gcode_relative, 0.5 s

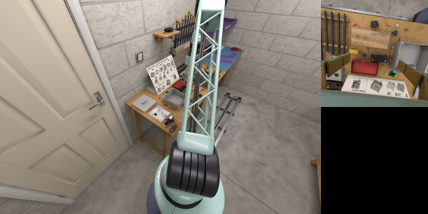R 459 -822 984, 0 0 -100, 0 100 0, 176. Base. Head -51 47. Camera 31 148 1653, 43 -53 -73, -77 -63 0

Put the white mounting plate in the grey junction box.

G91 G1 X4.0 Y35.0 Z0.3 A0.0 B0.0 C0.0 S176.0
